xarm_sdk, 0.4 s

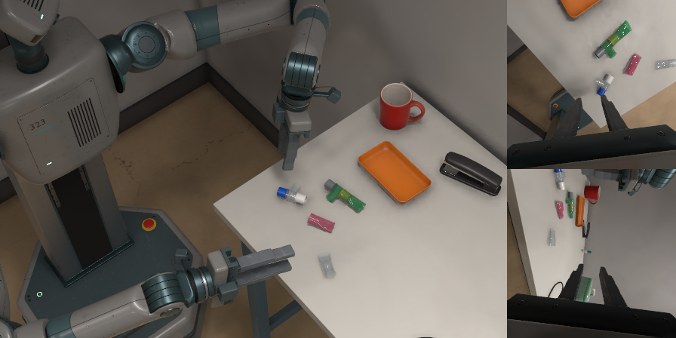R 674 186 192, 25 95 -18, 2 18 98, 38. L 411 394 95, 2 -21 -98, 90 -43 11, 44. Camera 1368 -323 1628, -51 33 -80, 61 79 -6
right.set_servo_cartesian([674.3, 186.4, 191.5, 100.3, 1.3, 165.7])
right.set_gripper_position(251)
left.set_servo_cartesian([410.9, 393.8, 94.7, 173.8, 10.4, 63.3])
left.set_gripper_position(294)

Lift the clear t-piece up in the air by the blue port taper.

right.set_servo_cartesian([683.6, 200.0, 185.2, 90.2, -0.3, 164.7])
left.set_servo_cartesian([432.0, 354.9, 72.5, 178.6, 1.2, 31.7])
